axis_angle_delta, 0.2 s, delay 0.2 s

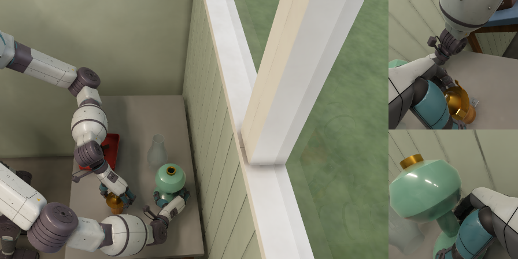R 808 -116 771, -18 85 -49, 95 28 14, 81, tips 30 8 154, 30 104 155, 9 116 154. L 589 -184 824, 1 0 -100, -91 42 0, 73, tips 21 -11 153, 30 -106 154, 5 -102 154. Base. Camera 716 -1026 2292, 11 64 -76, 99 -5 10

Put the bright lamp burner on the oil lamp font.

right position: -0.1 -0.1 -1.0; rotation: -0.71 0.69 -0.12 0.9; gripper: 6.6; thumb: -0.8 0.4 0.0; index: 0.0 0.0 0.0; middle: -0.3 -0.7 0.0
left position: 0.2 0.0 6.1; rotation: -0.01 1.00 -0.04 0.1; gripper: 5.8; thumb: 0.1 -1.5 -0.1; index: 0.0 1.0 -0.1; middle: 0.0 0.6 -0.1
base: 0.0 0.0 0.0
